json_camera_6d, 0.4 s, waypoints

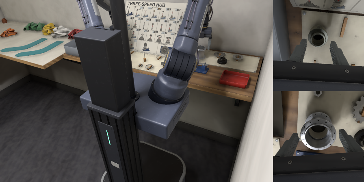R 392 -268 1312, 9 81 58, 96 8 -27, 88. L -110 -326 1460, 10 80 59, 86 23 -46, 50. Base. Camera 1501, -9 -81 -58
{"right": {"position": [0.392, -0.268, 1.312], "rotation": [0.269, -0.581, 0.768, 0.959, 0.085, -0.271], "gripper": 0.088}, "left": {"position": [-0.110, -0.326, 1.460], "rotation": [0.508, -0.546, 0.667, 0.856, 0.233, -0.461], "gripper": 0.050}, "base": [0.000, 0.000, 0.000]}

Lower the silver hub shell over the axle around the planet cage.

{"right": {"position": [0.392, -0.266, 1.313], "rotation": [0.268, -0.581, 0.768, 0.959, 0.085, -0.271], "gripper": 0.048}, "left": {"position": [-0.110, -0.326, 1.460], "rotation": [0.508, -0.547, 0.666, 0.856, 0.233, -0.461], "gripper": 0.050}, "base": [0.000, 0.000, 0.000]}
